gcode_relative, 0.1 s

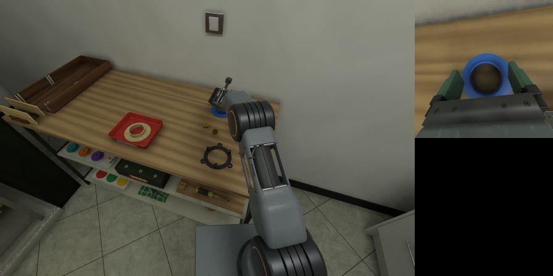R 766 56 47, 69 -20 -70, -28 -96 0, 88. Base. Head -2 50. Camera 17 164 661, 64 -2 -77, -4 -100 0

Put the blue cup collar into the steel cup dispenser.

G91 G1 X0.5 Y0.1 Z-5.0
